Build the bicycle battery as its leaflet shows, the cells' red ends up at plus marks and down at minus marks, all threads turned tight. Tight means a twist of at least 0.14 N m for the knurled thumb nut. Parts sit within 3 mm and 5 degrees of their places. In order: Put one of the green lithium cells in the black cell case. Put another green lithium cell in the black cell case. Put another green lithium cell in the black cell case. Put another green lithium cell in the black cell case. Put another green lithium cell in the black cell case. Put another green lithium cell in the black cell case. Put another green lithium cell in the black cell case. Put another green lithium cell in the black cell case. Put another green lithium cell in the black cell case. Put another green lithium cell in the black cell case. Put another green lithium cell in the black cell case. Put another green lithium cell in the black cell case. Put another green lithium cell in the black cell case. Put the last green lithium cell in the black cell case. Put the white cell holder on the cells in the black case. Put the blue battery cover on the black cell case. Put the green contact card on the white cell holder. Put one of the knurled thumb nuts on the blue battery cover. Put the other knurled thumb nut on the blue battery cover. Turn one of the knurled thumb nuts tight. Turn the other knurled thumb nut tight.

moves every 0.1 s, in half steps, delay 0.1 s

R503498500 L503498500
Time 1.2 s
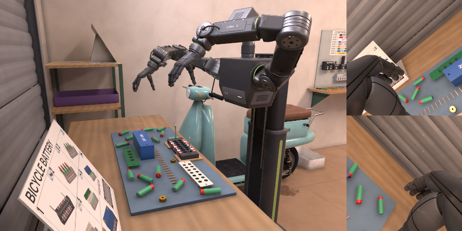C516 R463557576500600500407500463081t513490603i518589604m503590605r489590602l476588586e509513657 L508537488500600500593500537080t513510603i518411604m503410605r489410602l476412586e595492455

B500505498
B501517493
B502533487
B503545483
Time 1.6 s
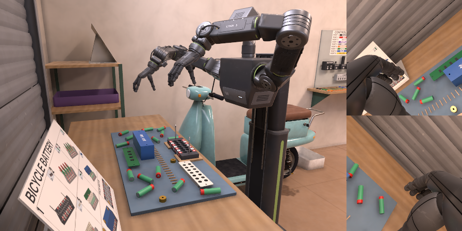C516 R464557574501600499406500465081t513490603i518589604m503590605r489590602l476588586e513512652 L508536485500600500594500535080t513510603i518411604m503410605r489410602l476412586e595493449

B504552481
B504551481
B503544483
B502530488
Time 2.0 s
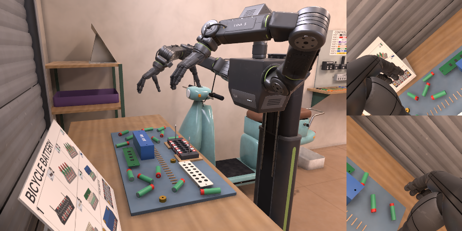C516 R472556558500600501405500470081t513490603i518589604m503590605r489590602l476588586e523513637 L511537467500600501595500530080t513510603i518411604m503410605r489410602l476412586e594492430

hold
hold
hold
hold
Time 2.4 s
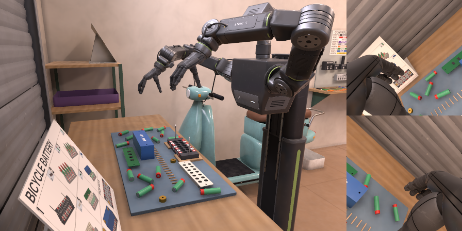C516 R472557559500600500404500471081t513490603i518589604m503590605r489590602l476588586e525513635 L510537468500600500596500529080t513510603i518411604m503410605r489410602l476412586e594492428

hold
hold
hold
hold
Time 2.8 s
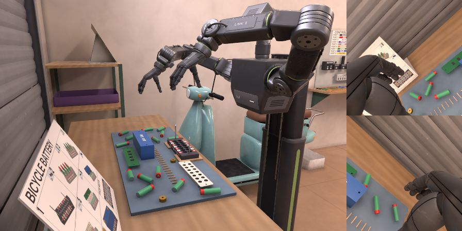C516 R472557558500600500404500471081t513490603i518589604m503590605r489590602l476588586e525513635 L510537466500600500596500530080t513510603i518411604m503410605r489410602l476412586e594492427

R501500504
hold
L503500500
hold
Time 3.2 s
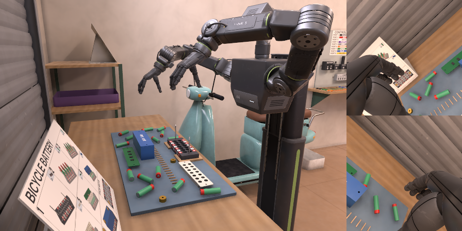C516 R472557558500600500404500471081t513490603i518589604m503590605r489590602l476588586e525513635 L510537467500600500596500530080t513510603i518411604m503410605r489410602l476412586e594492427

hold
L503498500i499500500m500506500r500501500
Li498500500m500528495r500517501l501507503
Li496500500m501547477r501544490l503531505
